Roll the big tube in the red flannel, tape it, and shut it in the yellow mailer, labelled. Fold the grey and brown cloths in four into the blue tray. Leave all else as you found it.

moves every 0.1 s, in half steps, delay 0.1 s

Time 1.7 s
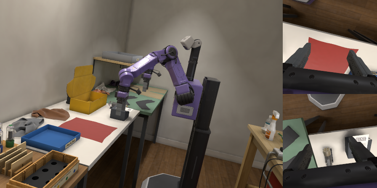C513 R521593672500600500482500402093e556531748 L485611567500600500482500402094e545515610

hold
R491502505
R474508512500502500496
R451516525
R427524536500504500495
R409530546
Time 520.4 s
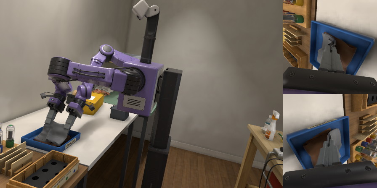C513 R422629519482579442482439423003e445532615 L396628525489579440519561577004e419547485

R505538517494500502500e493548531 L505538515494500502500e496530530
R503530512494500502500e495554531 L503530512
R502520508
L501510504
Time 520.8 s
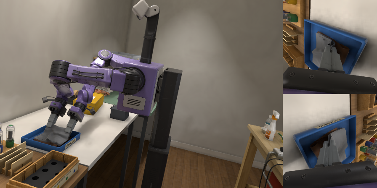C513 R423635522481577439482436425003e444541620 L396634528489577437518564575004e418551491

R501504502
hold
L500500500498500501500
hold
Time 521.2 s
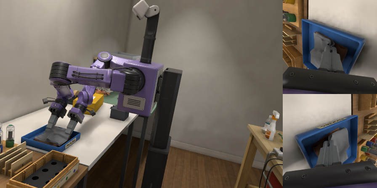C513 R423636522481577438482436426003e443544622 L397636529488577437518564575004e418552491

hold
hold
hold
R501502504 L502502506
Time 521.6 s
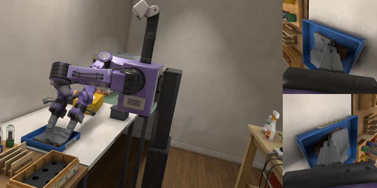C513 R423636522481577438482436426003e443544622 L397636529488576437518564574004e418552492

R503506510 L501504510
R505508515 L503508516
R505510517500500500510 L503508516500500500510
R503508512504500499506 L504508513504500499506
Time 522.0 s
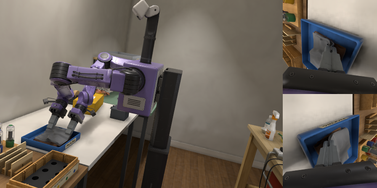C513 R423637523481577438482436425003e443544624 L397636530488576436518565574005e418553493

R504506507508500498511 L502506508508500498504
R503504503513500496500 L504504505516500497500
R502502506521500494500 L504504505522500496500
R501498510527500494500e513416417 L503500510527500494500
